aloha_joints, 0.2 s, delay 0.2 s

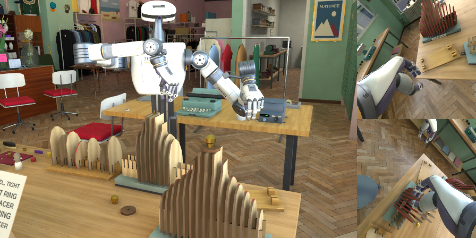R joints 99 12 -86 93 99 -75 6, 454 80 376, -11 -28 -95, 21 93 -30, 12, tips 15 33 125, 24 60 125, 6 60 125, -10 40 67, -22 39 60. L joints 4 43 26 125 44 -100 15, 440 440 293, 0 0 -100, -98 -17 0, 23, tips 15 -28 124, 23 -66 126, 6 -66 125, -10 -40 66, -21 -39 59. Torso joints 768. Base. Camera 1792 227 637, -96 -7 -26, -7 100 -1
[0.065, 0.750, 0.458, 2.185, 0.766, -1.748, 0.254, 0.24, 0.015, -0.028, 0.124, 0.023, -0.066, 0.126, 0.006, -0.066, 0.125, -0.010, -0.040, 0.066, -0.021, -0.039, 0.059, 1.723, 0.217, -1.504, 1.631, 1.734, -1.313, 0.098, 0.12, 0.015, 0.033, 0.125, 0.024, 0.060, 0.125, 0.006, 0.060, 0.125, -0.010, 0.040, 0.067, -0.022, 0.039, 0.060, 0.768, 0.000, 0.000, 0.000]

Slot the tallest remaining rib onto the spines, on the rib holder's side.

[0.064, 0.750, 0.456, 2.184, 0.764, -1.746, 0.254, 0.24, 0.015, -0.027, 0.125, 0.023, -0.066, 0.126, 0.006, -0.066, 0.125, -0.010, -0.040, 0.067, -0.021, -0.039, 0.059, 1.806, 0.361, -1.431, 1.904, 1.802, -1.333, 0.257, 0.12, 0.015, 0.033, 0.125, 0.024, 0.060, 0.125, 0.005, 0.059, 0.125, -0.010, 0.040, 0.067, -0.021, 0.039, 0.059, 0.768, 0.000, 0.000, 0.000]
